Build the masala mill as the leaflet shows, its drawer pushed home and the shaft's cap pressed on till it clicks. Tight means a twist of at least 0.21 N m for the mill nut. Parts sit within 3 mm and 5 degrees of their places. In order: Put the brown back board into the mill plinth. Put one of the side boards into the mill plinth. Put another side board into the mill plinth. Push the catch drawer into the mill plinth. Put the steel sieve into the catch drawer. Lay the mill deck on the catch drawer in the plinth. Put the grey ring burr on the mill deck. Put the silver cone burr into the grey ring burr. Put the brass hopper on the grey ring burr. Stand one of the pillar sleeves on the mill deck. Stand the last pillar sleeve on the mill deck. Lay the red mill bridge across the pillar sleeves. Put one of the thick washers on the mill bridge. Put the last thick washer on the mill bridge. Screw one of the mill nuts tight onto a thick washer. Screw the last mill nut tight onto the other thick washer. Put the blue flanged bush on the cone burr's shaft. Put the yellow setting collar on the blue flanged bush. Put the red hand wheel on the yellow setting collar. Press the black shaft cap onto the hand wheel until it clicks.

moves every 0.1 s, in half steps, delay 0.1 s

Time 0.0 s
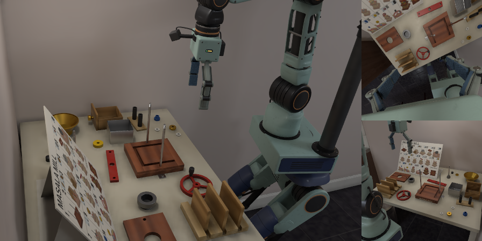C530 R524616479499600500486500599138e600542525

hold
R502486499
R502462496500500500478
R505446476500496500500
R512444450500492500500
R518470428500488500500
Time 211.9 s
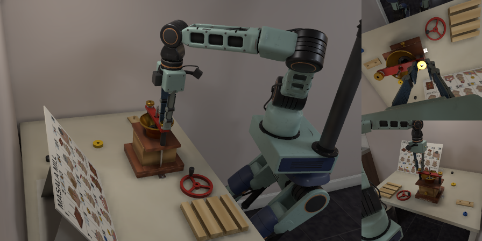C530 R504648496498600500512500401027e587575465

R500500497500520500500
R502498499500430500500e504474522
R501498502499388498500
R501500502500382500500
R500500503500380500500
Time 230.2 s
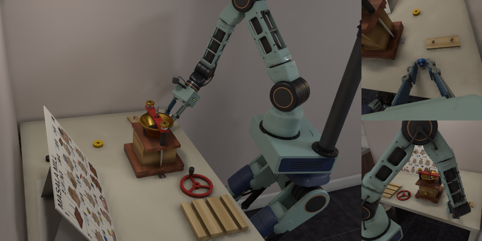C530 R505695569446573459438499578035e568563572

hold
hold
R500496497509498488500
R496492495519498475500
R493490490529500465500
R490490490536500458500
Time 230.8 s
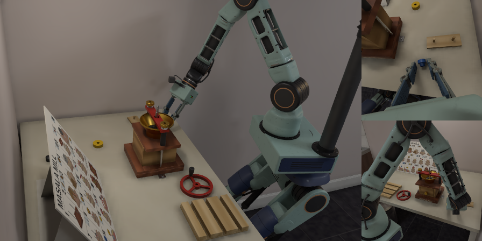C530 R505693568459585467437500578035e567558561

R487490490539500455500
R486492491539500455500
R485496494539500455500e451520394
R487498493540500454500e443538395
R487500493542500453500e435556391
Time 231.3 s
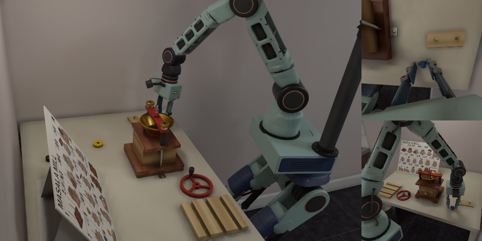C530 R501691565499600499437500578035e555560532

R486500491542500453500e430574395
R488502491538502458500
R492504493532502463500
R495506496524500472500
R495508496518500481500
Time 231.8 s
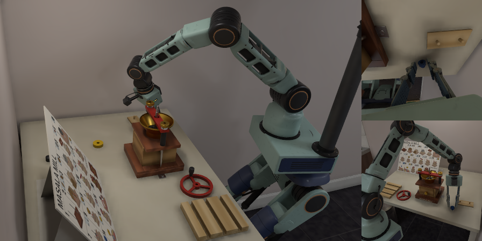C530 R498692563534590528437499578035e540579513

R499506498510500490500
hold
R500500500
hold
hold
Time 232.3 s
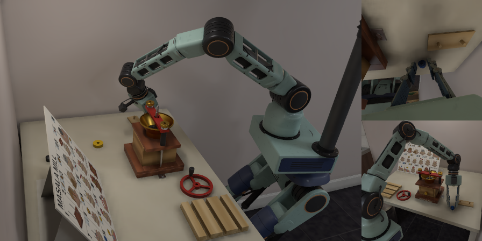C530 R498692563538587532437499578035e538583511

R500508500
R498514501500500500478
hold
hold
hold
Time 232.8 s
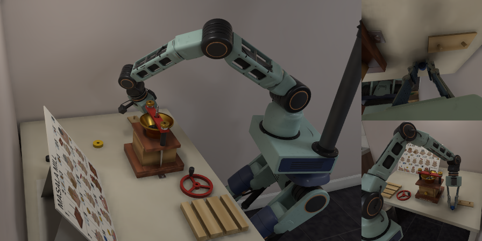C530 R498694563538587532437499578023e537584511

R500500500
hold
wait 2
R500478500
R500454500
R500430500
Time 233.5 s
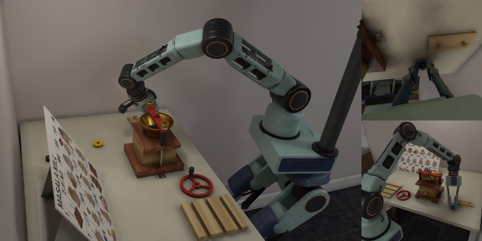C530 R497691563538587532437499578023e539581511

R500414497497498500500
R499408486484494499500e536450518
R501408472469490499500e538446534
R500402457454482500500e543442550
R500396447444478502500e546444558
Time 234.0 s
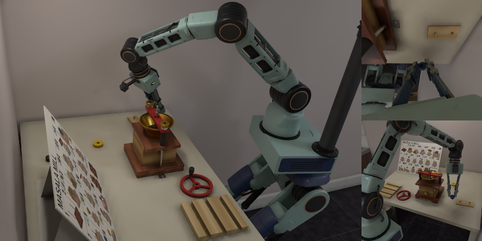C530 R498667558536591520432510573023e550567518

R499398446444476505500
R500404447443476508500
R499412443441476512500
R499416440437474516500
R499414433432472519500
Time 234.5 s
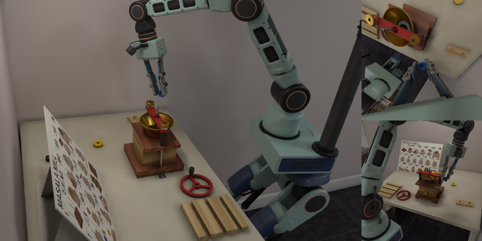C530 R497641543526594478416533542023e561556531

R498416431431472525500
R498428428430472531500
R501452429430474533500
R499488430431478538500
R497518437438482537500e489510521
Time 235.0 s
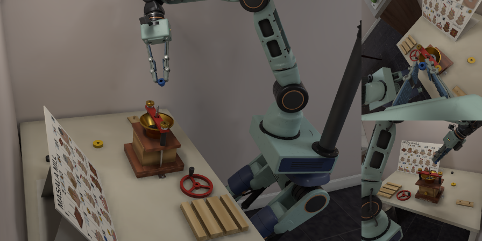C530 R497623525515571431402519499023e566554540

R498540454455490527500
R499550473474494515500
R500544490489498508500
R500532497
R502516499
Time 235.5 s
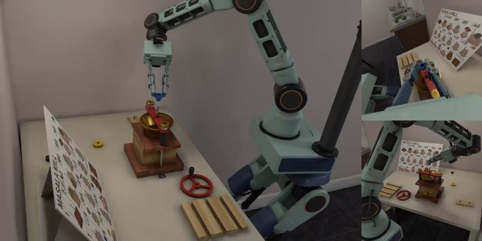C530 R497634516509550414401499489023e561557543

R500506500
hold
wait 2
R500502500
R500508500
R500510500
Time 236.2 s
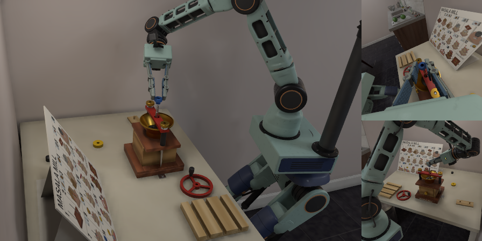C530 R497635516509551414401499489023e560558543

R500510500
R500510500
R500512500
R500512500
R500512500
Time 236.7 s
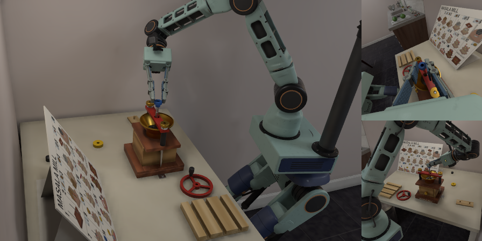C530 R497638516509551414401499489023e559559544

R500510500
R500510500
R500510500
R500512500
R501512502
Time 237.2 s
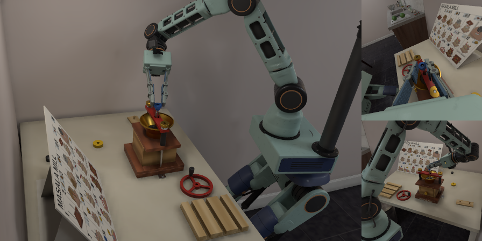C530 R497641516509551414401499489023e558560544

R501510502
R500510500
R498512501
R500512500
R500510500
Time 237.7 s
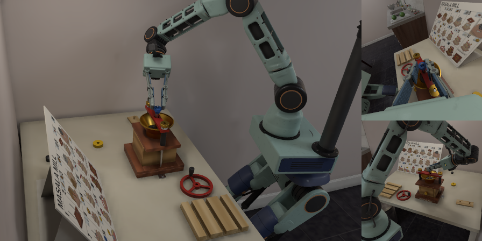C530 R497644516509551414401499489023e557561545

R500510500
R500512500
R500512500
R500512500
R500510500
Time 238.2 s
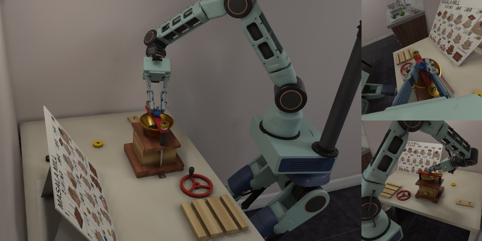C530 R497647516509551414401499489023e555562545

R500510500
R500500500500500500500
hold
hold
hold
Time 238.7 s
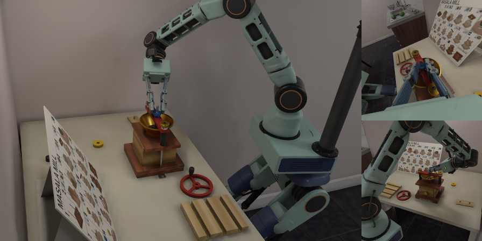C530 R497648516509550414401498489023e555562545

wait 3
R500500500502500499500
hold
hold
R501504502
R501508502
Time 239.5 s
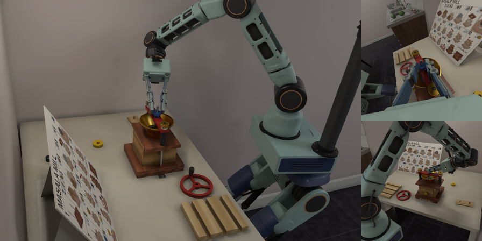C530 R497648516509551414401499489023e555562545

R500512500
R500500500500500500500
hold
hold
hold
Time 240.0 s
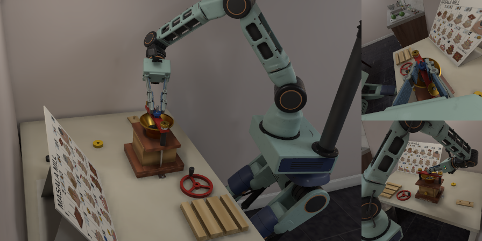C530 R497648516509550414401498489023e555562545

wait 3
R500502500502500499500
R500504500
hold
R502506499
hold
R503504500
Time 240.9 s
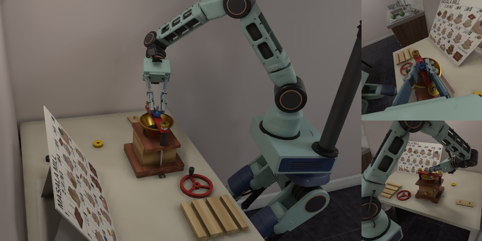C530 R497648516509550414401499489023e555562545

hold
R502506503
R500504503
hold
R498504501
R497506500
hold
R498504497
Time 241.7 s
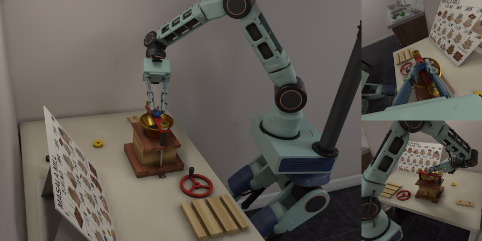C530 R497648516509550414401499489023e555562545

hold
R500506497
R503504498
R504504499
hold
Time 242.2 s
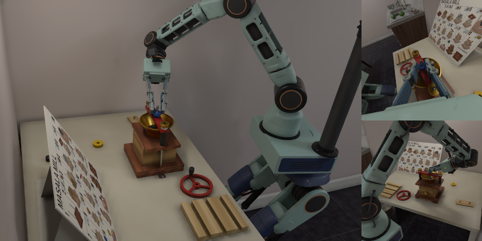C530 R497648516509550414401499489023e555562545

R502506503
R501504504
R499504506
R496504505
R495506504
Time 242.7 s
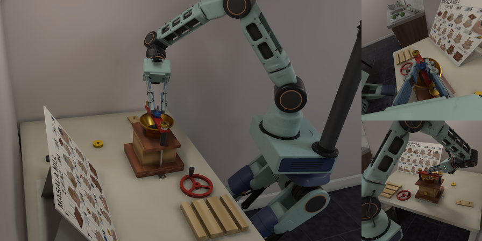C530 R497648516509550414401499489023e555562546

R496506501
R496504498
R498504497
R502506499
hold
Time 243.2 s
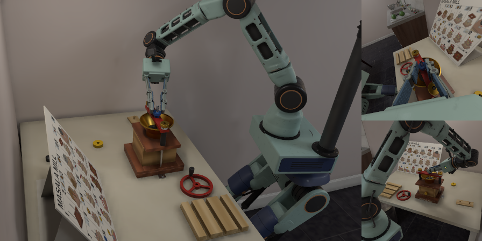C530 R497648516509550414401499489023e555562546

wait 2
R502508499
R502512499
R502514499
R499500498500500500500
R500500497502500499500
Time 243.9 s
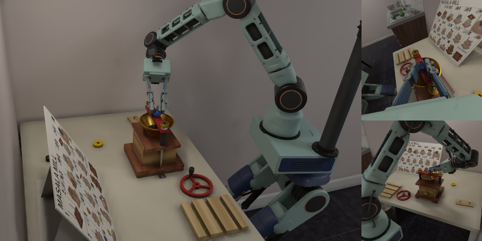C530 R497648517509550414401498489023e555562546

hold
hold
R500500500
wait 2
R502502499
R503504498
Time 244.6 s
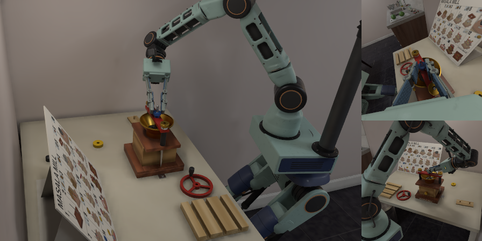C530 R497648516509550414401499489023e555562546

R503504500
hold
R501506502
R500506503
hold
R497504502
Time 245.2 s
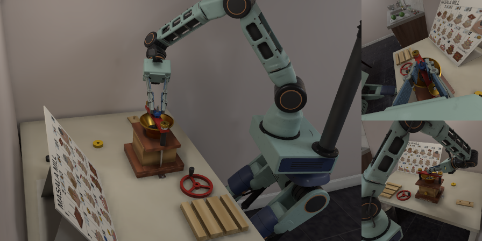C530 R497648516509550414401499489023e555562546

R496504501503500500500
R496504498
R498506497
R499506496
R502504496
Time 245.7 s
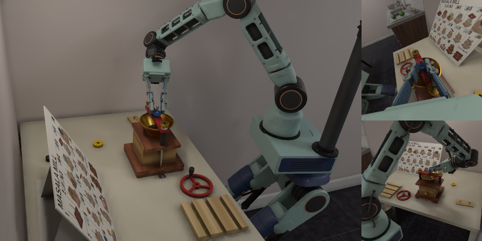C530 R497648516509550414401499489023e555562546

R504504495
R506504498
R506504501
R504506502
R502504503
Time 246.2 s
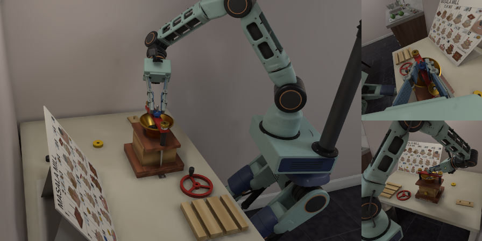C530 R497648516508550414401498490023e556562546

R498504504
R495506504
R494504502
R493504500
R495504496
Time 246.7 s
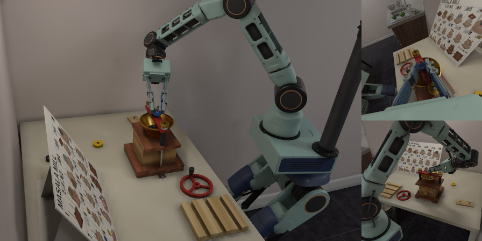C530 R497648517509550414401499489023e555562546

R498504494
R501504492
R504504492
R504506495
R500506500
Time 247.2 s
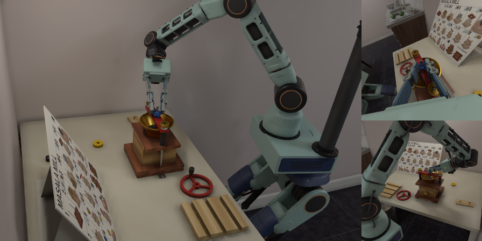C530 R497648516508551414401498489023e556562546

hold
hold
hold
R502512499
R502516499
R500500500500500500500
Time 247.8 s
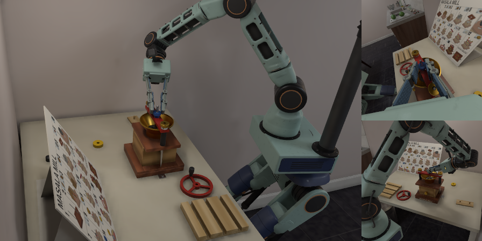C530 R497648516508550414401498489023e555562546

hold
R500500500503500500500
hold
hold
hold
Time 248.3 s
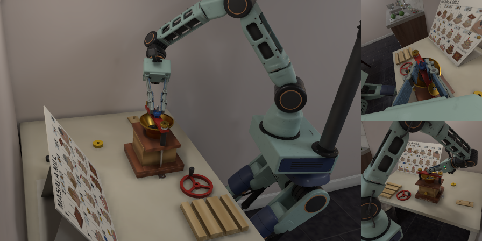C530 R497648516508551414401498489023e556562546

R500494500
R500486500
R500488500
hold
R500500500
hold
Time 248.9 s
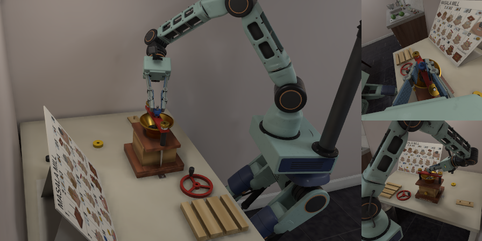C530 R497646516508551414401498489023e557561546

hold
R500502500
R501508502
R501512502
R500512500
R500510500
R500510500
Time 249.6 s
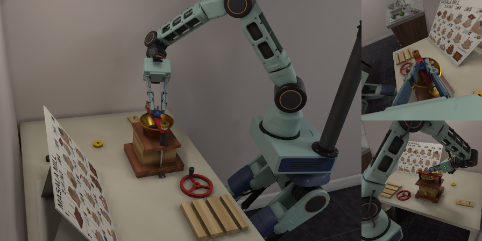C530 R497648516508550414401498489023e556562546

R500500500
hold
hold
hold
hold
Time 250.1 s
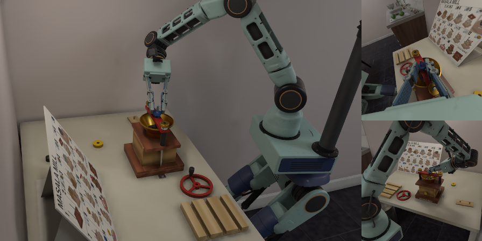C530 R497648516508551414401498489023e556562546

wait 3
R498498501
hold
R500500503
R501504502
R500508500
R500510500
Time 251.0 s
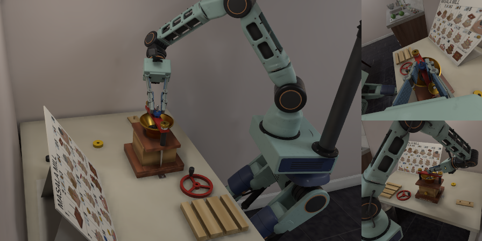C530 R497648517508550414401498489023e555562546

R500500500
hold
hold
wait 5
R499498498
hold
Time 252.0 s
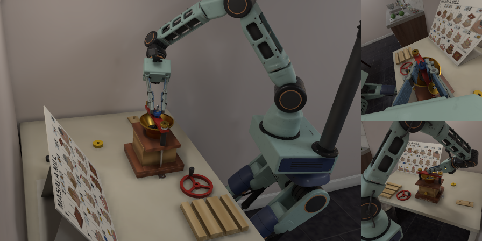C530 R497648517508551414401498489023e556562546

hold
R500502500
R500506500
R500508500
R500510500
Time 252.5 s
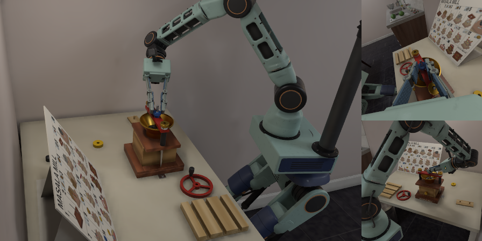C530 R497648517508550414401498489023e555562546

R500500500
hold
hold
hold
hold
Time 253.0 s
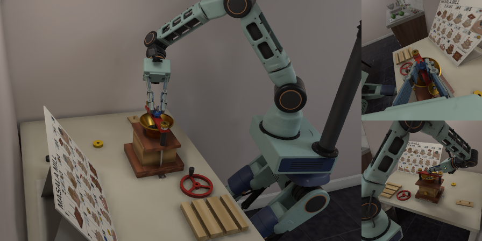C530 R497648517508551414401498489023e556562546

hold
R500502500
R500504500
R500506500
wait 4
R499508498
R498506501
R501506502
R503506500
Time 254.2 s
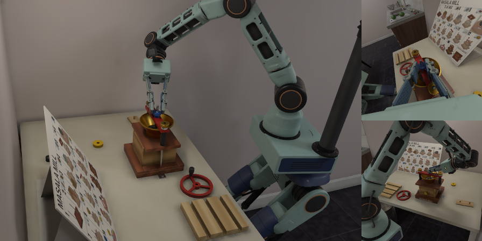C530 R497648517509550414401498489023e555562547

R502506499
R502508499503498498500
R502506499
R502506496
R500506497502500499500
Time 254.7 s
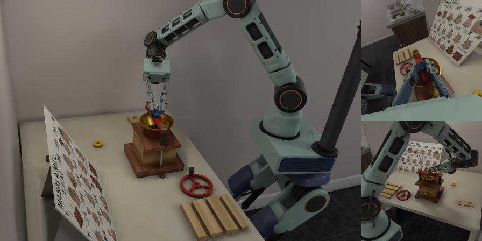C530 R497648517509550414401498489023e555562546

hold
R499508496
R498506497
R497506500
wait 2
R498506501
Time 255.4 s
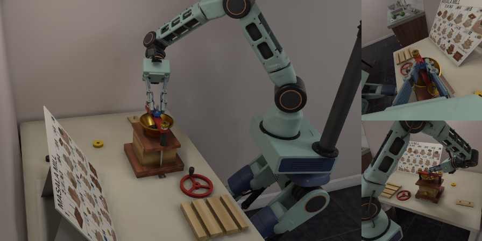C530 R497648517509550414401499489023e555562546

R500506503
R501506504
hold
R504508505
R505506504
R505506504
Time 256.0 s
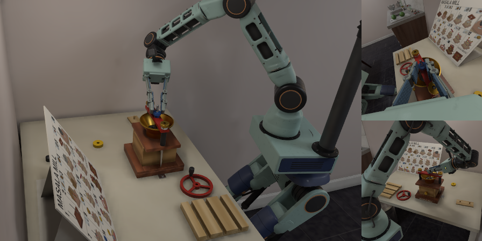C530 R497648517508550414401498489023e555562547

R501506502
R501506502502500499500
R501506502502502499500
R500506500503504500500
hold
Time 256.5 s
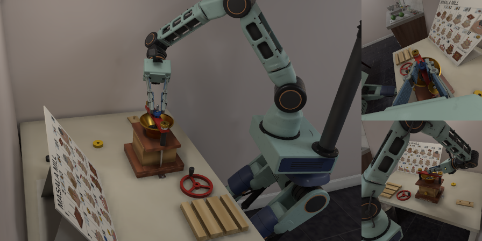C530 R497648517507550414400498491023e556562547

hold
R503508498502500499500
R500502497
R499500498
R499504498
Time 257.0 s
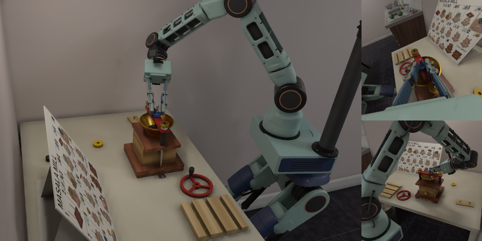C530 R497649517507551414400499491023e556562546

R500506500
R500506500
R500506500
R502506499
R500506500
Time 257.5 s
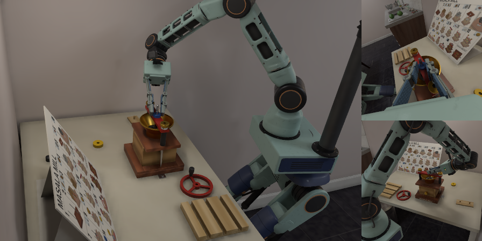C530 R497650517507550414400498491023e555562547

R500508500502500499500
R500510500
hold
R500508500
hold
hold
R500500500500500500500
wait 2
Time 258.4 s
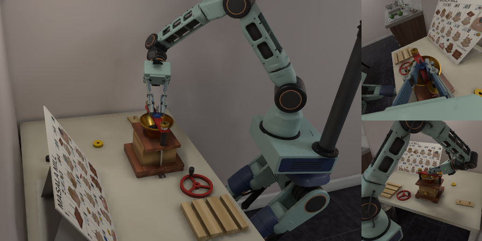C530 R497650517507550414400499491023e555562547

hold
hold
R500500500500500500511
hold
hold
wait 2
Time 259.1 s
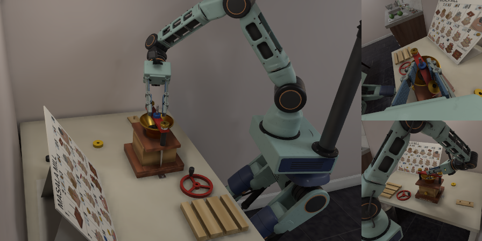C530 R497650517507551414400499491034e555562547

hold
R500476500
R498450501
R497426500503500500500
R490414503506500501520
R468422507517498502500
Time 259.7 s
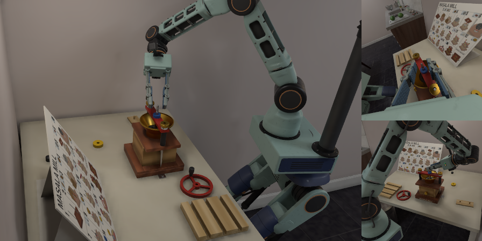C530 R496638517507552415400499491034e562557545

R441442512532498506500
R424484513542498506500
R421526515545500506500
R418566518546500508500
R418590518546498508500
